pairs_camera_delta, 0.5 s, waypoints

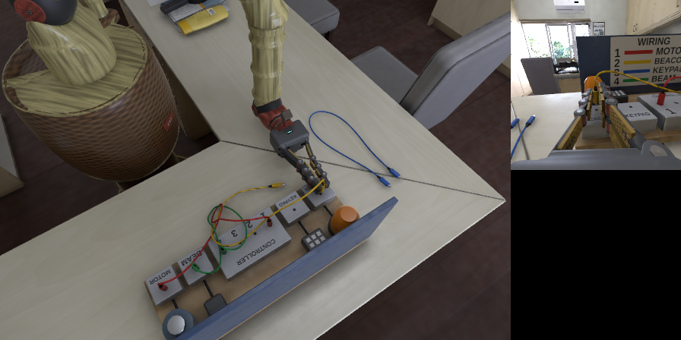R 156 30 800, 45 76 -46, -89 41 -18, 11. Base. Camera 814, -5 -49 -87

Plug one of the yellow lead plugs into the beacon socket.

position x=+0 y=+5 z=+8 grip=-11
